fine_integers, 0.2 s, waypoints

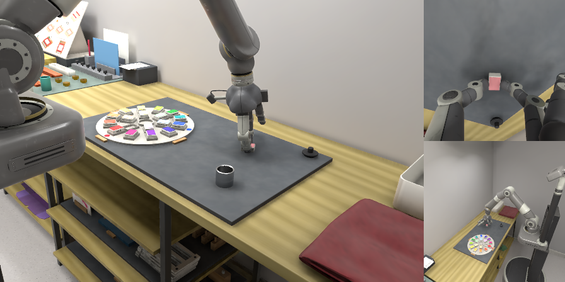R 645 -129 40, 12 -11 -99, 89 45 6, 23, tips 0 -24 175, 30 124 158, 0 22 178, -30 122 159. Base. Camera -212 -668 492, 72 56 -41, 63 -77 4
64469,-12947,4011,15602,25369,-460,2268,0,-2368,17532,3034,12372,15792,0,2230,17753,-3034,12204,15938,0,0,0

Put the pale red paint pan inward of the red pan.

64466,-12973,4020,15605,25369,-462,649,0,-1582,17240,3034,11593,16415,0,1004,17337,-3034,11329,16609,7,0,0
